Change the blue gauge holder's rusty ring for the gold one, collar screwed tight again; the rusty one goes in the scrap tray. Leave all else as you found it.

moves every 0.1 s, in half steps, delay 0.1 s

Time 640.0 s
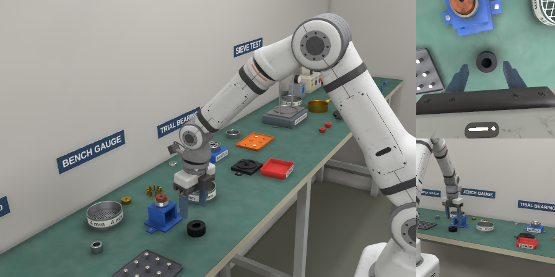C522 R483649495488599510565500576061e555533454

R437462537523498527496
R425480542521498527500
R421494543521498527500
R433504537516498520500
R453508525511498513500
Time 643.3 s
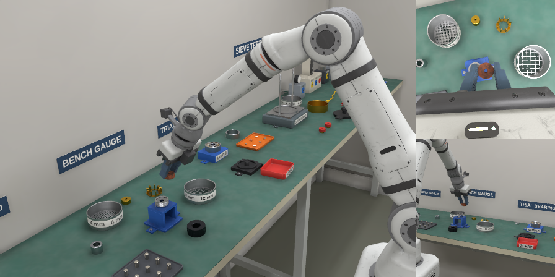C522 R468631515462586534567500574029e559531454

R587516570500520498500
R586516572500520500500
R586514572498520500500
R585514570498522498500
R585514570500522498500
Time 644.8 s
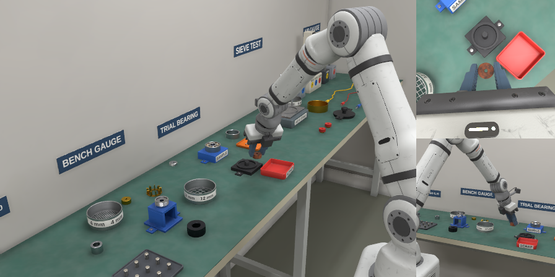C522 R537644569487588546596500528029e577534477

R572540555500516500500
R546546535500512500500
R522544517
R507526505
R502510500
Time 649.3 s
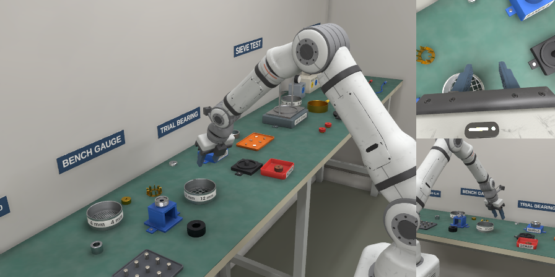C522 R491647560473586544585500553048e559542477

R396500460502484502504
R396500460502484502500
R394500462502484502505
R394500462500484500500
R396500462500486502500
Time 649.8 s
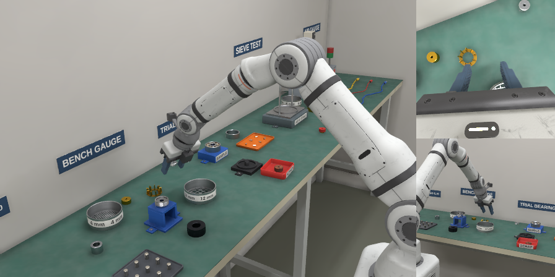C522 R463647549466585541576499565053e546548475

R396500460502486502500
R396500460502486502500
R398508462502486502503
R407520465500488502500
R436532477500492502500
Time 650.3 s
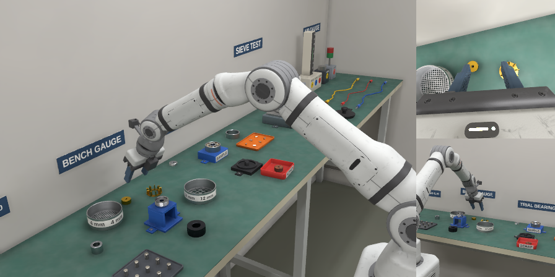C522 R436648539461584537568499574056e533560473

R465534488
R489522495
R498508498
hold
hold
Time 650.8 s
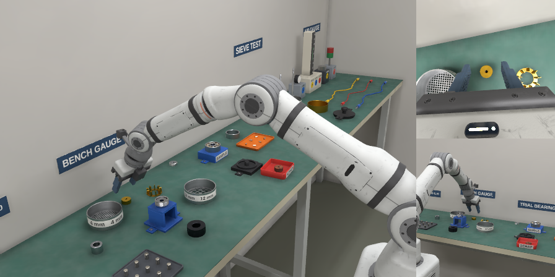C522 R429654537459584536566500575056e527568472

hold
hold
R500516500500498500500
R500534500500498500491
R500546498
R500542498500500500488
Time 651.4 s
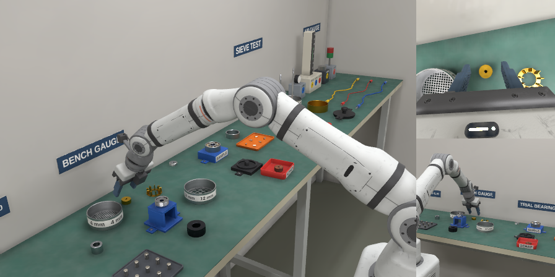C522 R429659537459584535565500576056e526569473

R500532498
R500522500
R500510500
hold
hold
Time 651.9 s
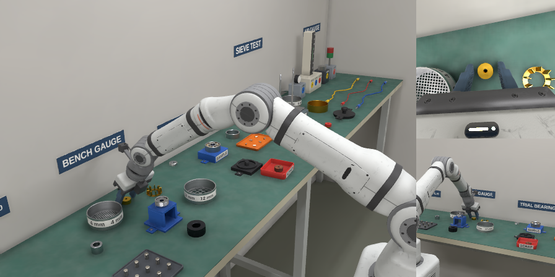C522 R429665537459584535565500576044e524573474

R500498500500500500476
hold
hold
hold
hold
hold
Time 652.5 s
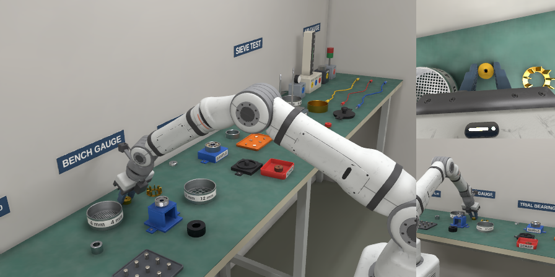C522 R429665537459584535565500576029e524573474

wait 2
R500478500
R500454500
R502422498
R509406493
R525402477
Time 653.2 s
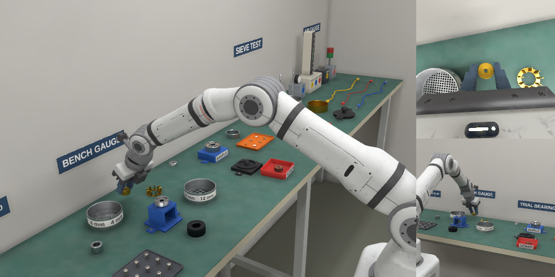C522 R429654537459584535565500576029e526568473

R545418457500498500500
R565448441
R578478430500498498500
R583496425500496498500
R583502425
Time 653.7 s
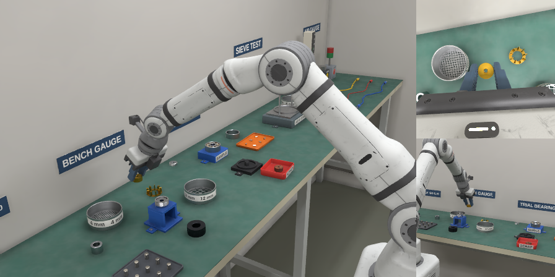C522 R443639523458584535564500577029e539548464

R578508430500496500500
R569516439
R547524459
R523526478498498498500
R507518493
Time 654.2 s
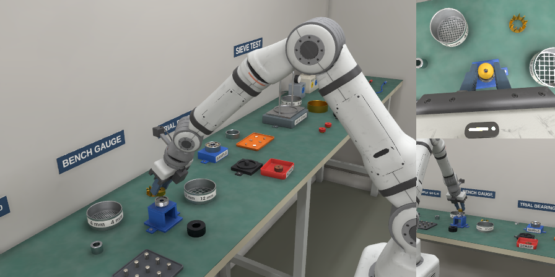C522 R460643508457584534562500578029e550536455

hold
hold
hold
R500504500
R500508500
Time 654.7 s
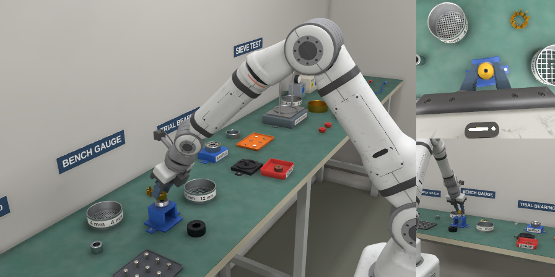C522 R460644508458584533562500579029e550536455

R500510500
R500508500
R500506500
R500504500
hold
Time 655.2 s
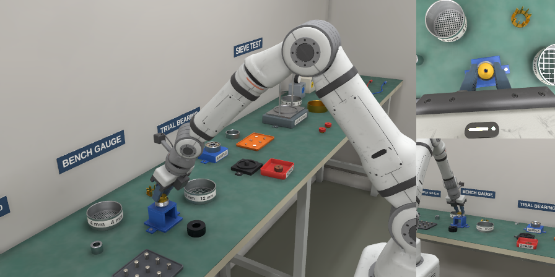C522 R460647508458584533562500579029e549537455

hold
R500502500500500500515
hold
hold
hold
hold
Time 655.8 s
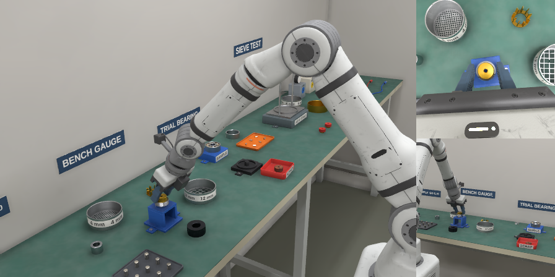C522 R460647508458584533561500579044e549537456

hold
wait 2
R502478500498502498504
R504456498495502493513
R519446488487502486500
R539454478482502478516
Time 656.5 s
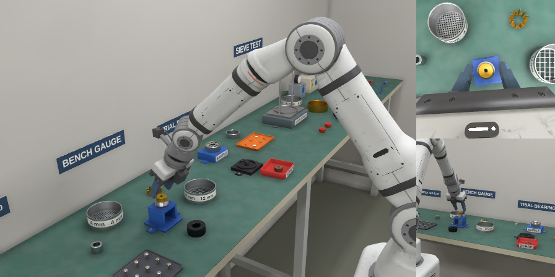C522 R460643508460586533562500578048e550536455

R556480468477502473500
R567508461477502471508
R571530460477504471500
R569538462477504471504
R562554467477504473500
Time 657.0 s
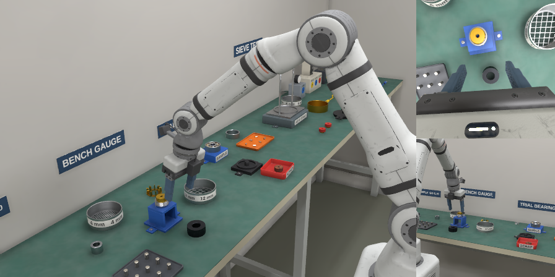C522 R476641499483598514565500576076e555532453

R549568473479502473500
R530566483484502480500
R513552491491502489500
R506528497
R502508500498500500500
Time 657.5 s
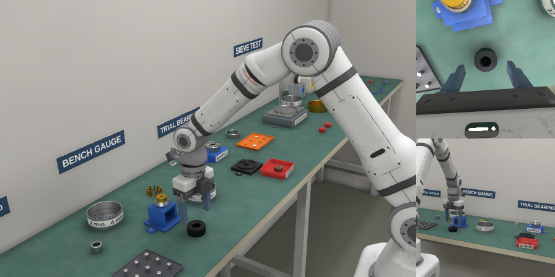C522 R485656494500600501566500575076e549537458

hold
hold
R500516500500500500497
R500534500500500500491
R498542500
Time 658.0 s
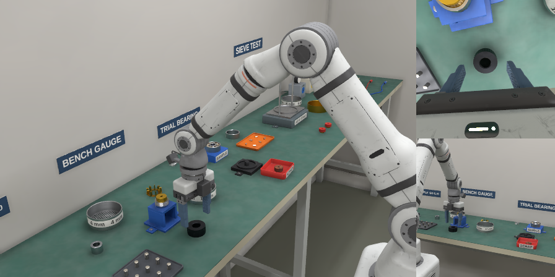C522 R486658494500600500566500575073e548538459

R498538500500500500496
R500528500
R502520500
hold
R500502500
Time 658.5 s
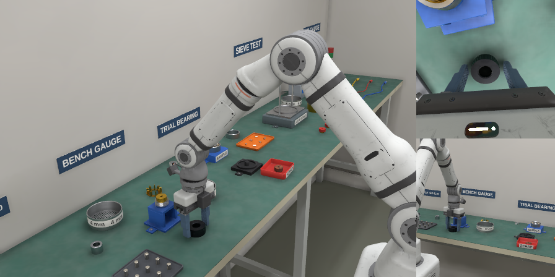C522 R485666494500600500566500575065e544542461

hold
R500500500502500500476
hold
R500498500500500500500
hold
R500500500
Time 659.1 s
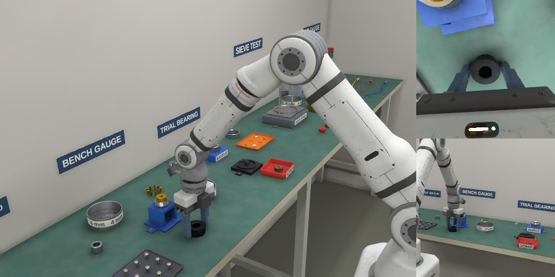C522 R485666494500600500566500575054e544542461

hold
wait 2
R500482500
R500460500
R500430500
R498412500
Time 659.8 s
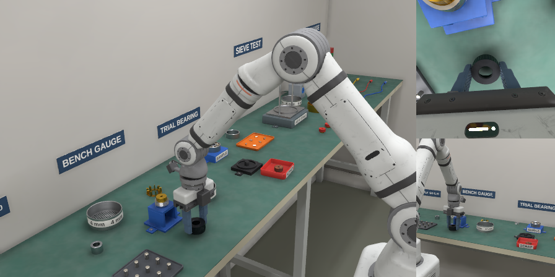C522 R485663494500600500566500575049e546541460

R487404507
R472412515
R446438530
R425466542
R414490547
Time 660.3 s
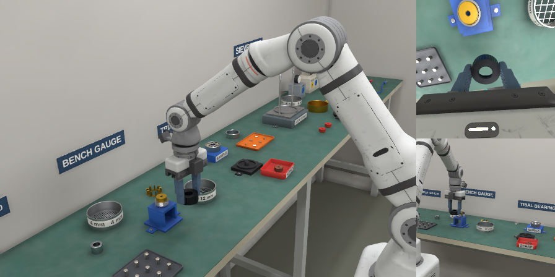C522 R480641497500600500566500575049e550536457

R418504545
R440514531
R463520520
R483514508
hold
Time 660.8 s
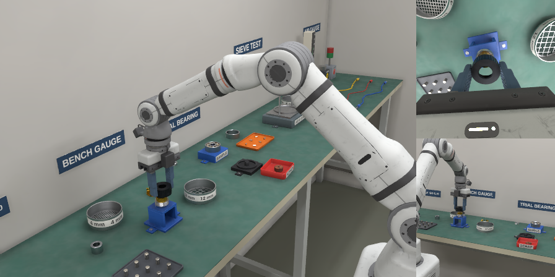C522 R462643507500600500566500575049e538549464

hold
hold
hold
R502510500
R500520502
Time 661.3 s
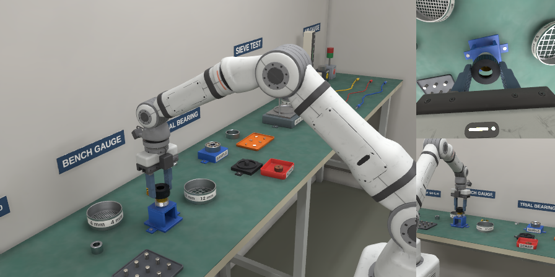C522 R461643507500600500566500575049e537550464

R500522502
R500516500
R502510500
R500508500
R500506500
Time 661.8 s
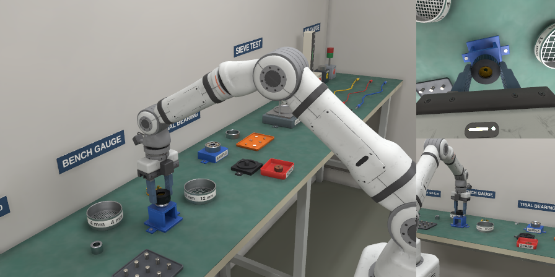C522 R461648507500600500566500575049e536551465

hold
hold
R500502500500550500500
R500502500500600500500
R502502500500624500500
R502502500500624498500
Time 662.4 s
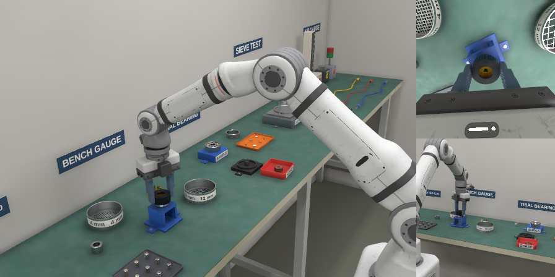C522 R461648507500600500587500549049e536552465

R502502500500626498500
R502502500500626498500
R500502500500624498500
R500502500500624498500
R500502500498626498500
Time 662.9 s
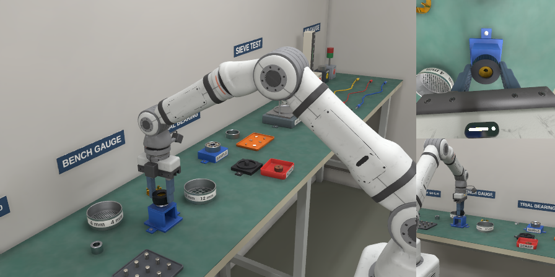C522 R462649507500600500588501452049e536551465

R500502500498626498500
R500502500498624498500
R500502500498624500500
R500502500498626500500
R498502500498626500500
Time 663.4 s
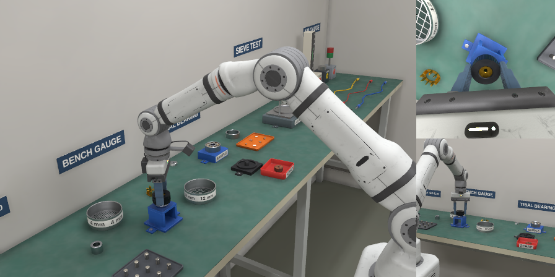C522 R462649507500600501484501401049e536551465

R498502500498626500500
R498502500498624500500
R498502500500624500500
R498502500500626500500
R498502500500626500500
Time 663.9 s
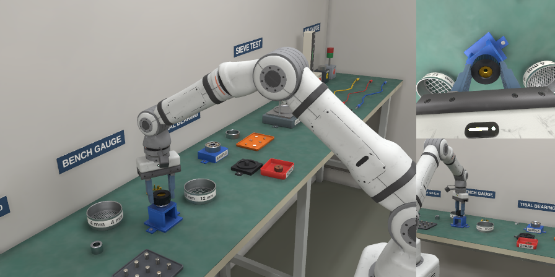C522 R462649507500600500404500472049e536551465

R500502502500624500500
R500502502500624500500
R500502502500626500500
R500502502500626498500
R500502502500624498500
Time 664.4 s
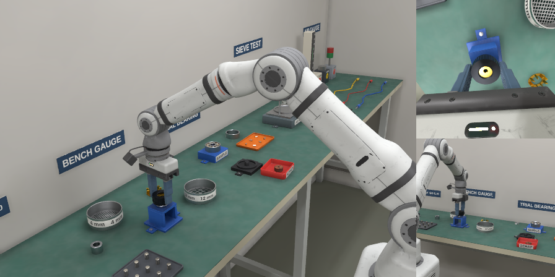C522 R461649507500600500433500574049e536551465

R500502502500624500500
R500502502500618500500
R500502500500576500500
R500502500500530500500
hold
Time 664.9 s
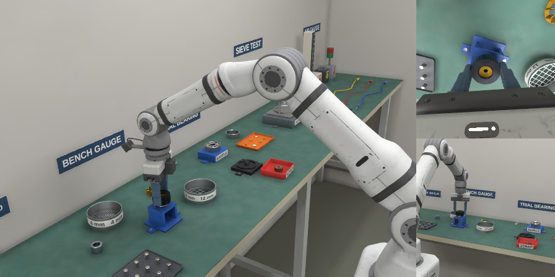C522 R461649507500600501525500597049e536552465

hold
R500502500500498500510
hold
hold
R500500500500500500500
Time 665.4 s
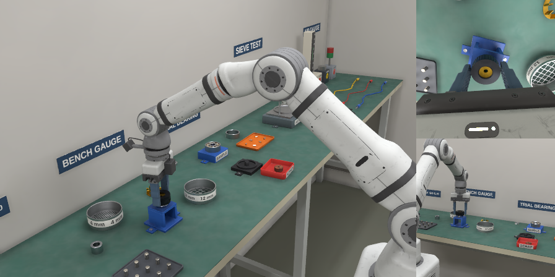C522 R461649507500600500528500596058e536552465

R500500500500492500500
R502500500500450500500
R502498500500406500500
R502498498500382500500
R500498498500376500500
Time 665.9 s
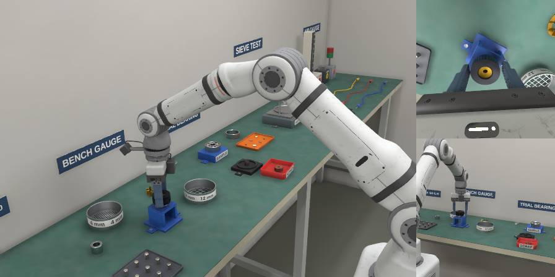C522 R462649507500600500494500600059e536552465

R500500500498376500500
R500498500498376500500
R500500500500376502500
R500500500500376502500
R502500500500376500500
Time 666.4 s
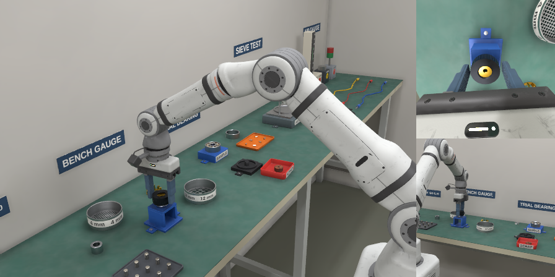C522 R461649507500600500408500539059e536552465

R500500500500376500500
R500498500500376500500
R500498500500376500500
R500500500500376500500
R500500500500376500500
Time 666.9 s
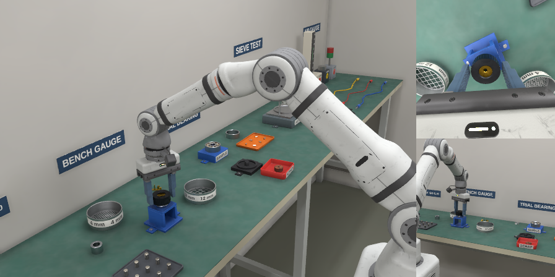C522 R462649507500600500425500434059e536552465

R500500500500378502500
R500500500500378502500
R502500500500376500500
R502498500500376500500
R500498500500376500500
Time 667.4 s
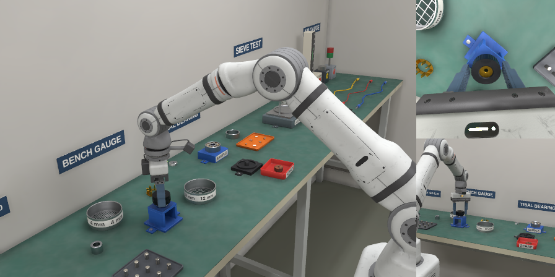C522 R462649507500600500525500403059e536552465

R500498500500376500500
R500500498500376500500
R500500500500384500481
R500500500500426502500
R500500500500470502500
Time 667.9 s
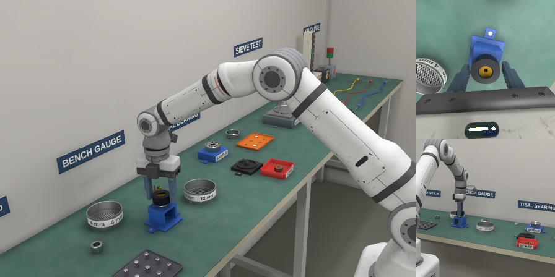C522 R462649507501600500598500478059e536552465

R500500500500496500500
hold
hold
R500500500500508500500
R500500500500550500500
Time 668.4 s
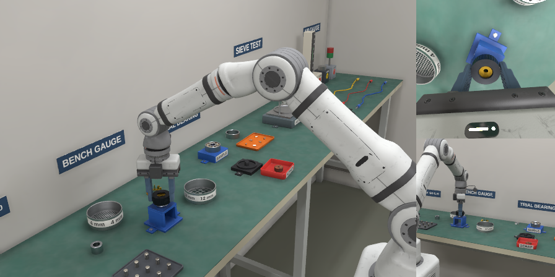C522 R462649507500600500600500491049e536552465

R500500500500596500500
R500500500500618498500
R500500500500622498500
R500500500500624498500
R500500500500624498500
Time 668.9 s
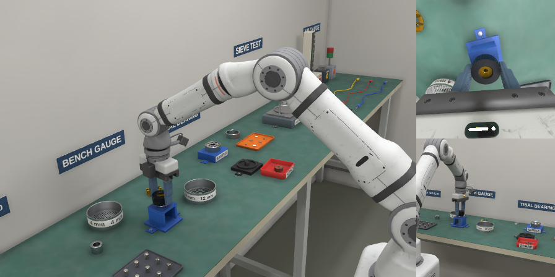C522 R462649507500600500564500424049e536552465

R500500500500624498500
R500500500498624500500
R500500500498624500500
R500500500498624500500
R500500500500626500500
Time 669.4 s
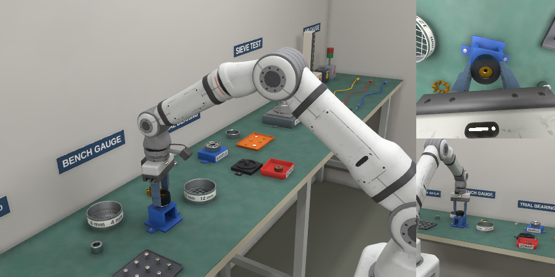C522 R462649507500600500470500405049e536552465

R500500500500626500500
R500500500498624500500
R500500500500624500500
R500500500500624500500
R500500500500624500500
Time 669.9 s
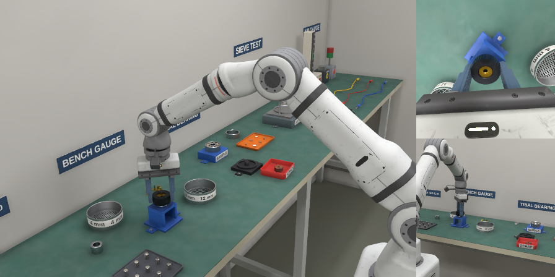C522 R462649507500600500401500485049e536552465

R500500500500624500500
R500500500500624498500
R500500500500624498500
R500500500500624500500
R500500500500624500500
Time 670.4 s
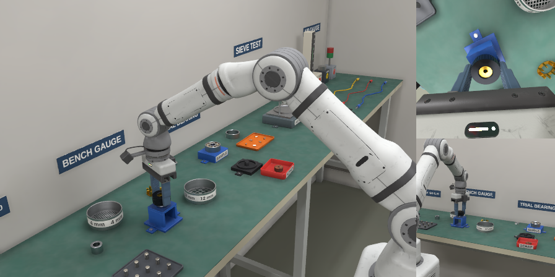C522 R462649507500600501453499588049e536552465

R500500500498616500500
R500500500498574500500
R500500500498530500500
hold
hold
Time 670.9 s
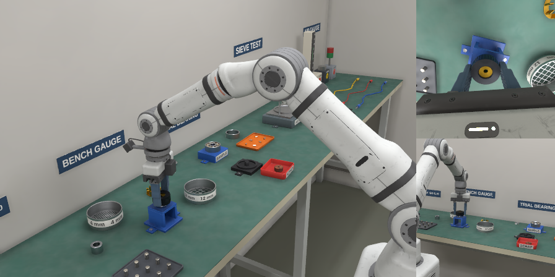C522 R462649507500600501528499596049e536552465

R500500500498500500510
hold
hold
hold
R500500500500490500500
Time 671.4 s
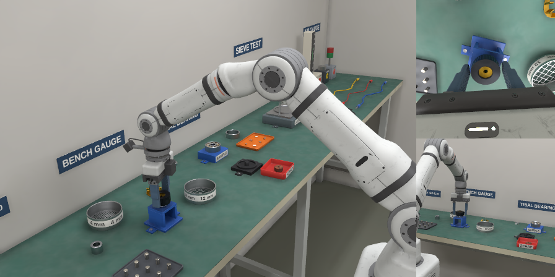C522 R462650507500600500529500596059e536552465

R500500500500450500500
R500498500500406500500
R500498500500382500500
R500498500500376502500
R500500500500376502500
